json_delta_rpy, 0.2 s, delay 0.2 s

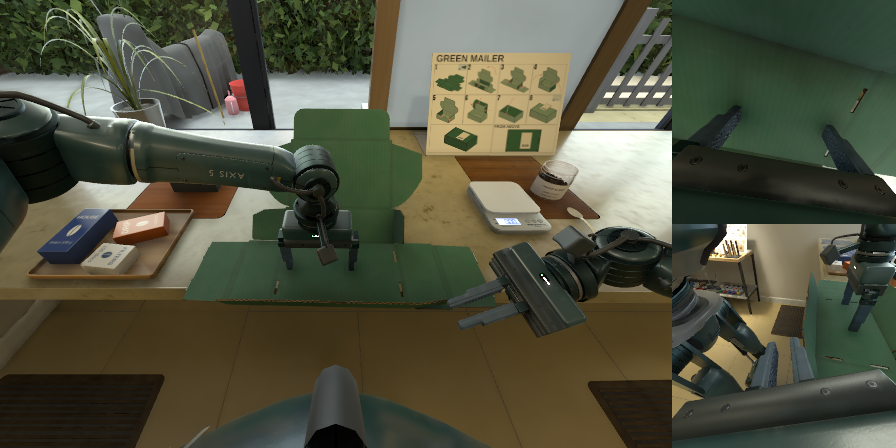R 305 -174 998, -16 91 -38, 94 26 23, 18. L 446 30 935, 7 0 -100, 2 100 0, 109. Base. Head 0 42. Camera 112 0 1336, 75 0 -67, 0 -100 0

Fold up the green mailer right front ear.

{"right": {"position": {"x": 14.6, "y": -0.5, "z": -8.2}, "rotation": {"roll": -0.7, "pitch": -2.1, "yaw": -4.6}, "grip": 0.27}, "left": {"grip": 1.00}}
